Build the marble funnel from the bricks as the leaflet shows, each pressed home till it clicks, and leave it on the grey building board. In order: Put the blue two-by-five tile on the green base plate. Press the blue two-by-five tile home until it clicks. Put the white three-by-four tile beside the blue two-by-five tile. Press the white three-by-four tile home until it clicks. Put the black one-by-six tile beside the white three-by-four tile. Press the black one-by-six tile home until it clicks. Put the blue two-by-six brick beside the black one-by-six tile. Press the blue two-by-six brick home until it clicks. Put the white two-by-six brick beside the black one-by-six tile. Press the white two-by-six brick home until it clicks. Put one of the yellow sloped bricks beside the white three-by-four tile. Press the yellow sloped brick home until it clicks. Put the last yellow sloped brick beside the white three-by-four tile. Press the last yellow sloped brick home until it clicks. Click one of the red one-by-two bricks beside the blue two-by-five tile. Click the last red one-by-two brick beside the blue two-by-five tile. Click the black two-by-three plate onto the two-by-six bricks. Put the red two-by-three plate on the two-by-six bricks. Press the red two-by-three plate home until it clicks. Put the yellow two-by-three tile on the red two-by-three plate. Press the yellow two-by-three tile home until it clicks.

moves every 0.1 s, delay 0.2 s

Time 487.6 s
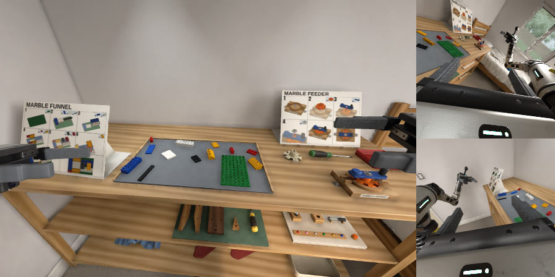C529 R557530304404510528528499596110e607584247 L439542305596512526529464411110e393590244 E506529

hold
B501500496
B504500484
B509500468
R501500500 L501500501 B513499454
B516499443
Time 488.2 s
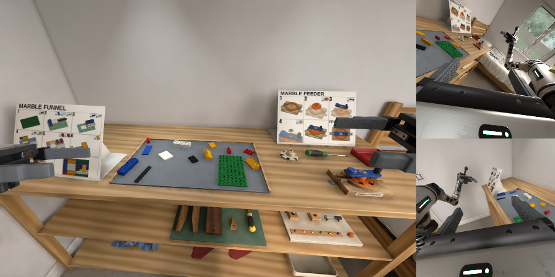C529 R557530304404510528528499596110e607584247 L439542305596512526529464411110e393590244 E506529

B518499434
R501500500 L501500500 B520499430
B520499429
B518499433
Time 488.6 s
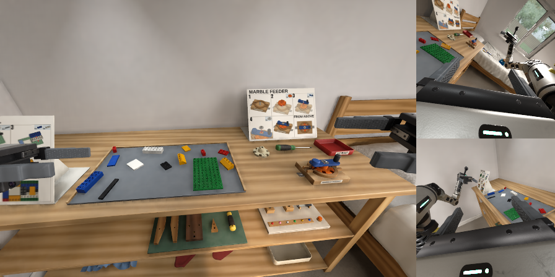C529 R557530304404510528528499596110e607584247 L439542305596512526529464411110e393590244 E506529

L500500500 B516499440
B514499450
R499500500 L499500500 B510499463
B506500478
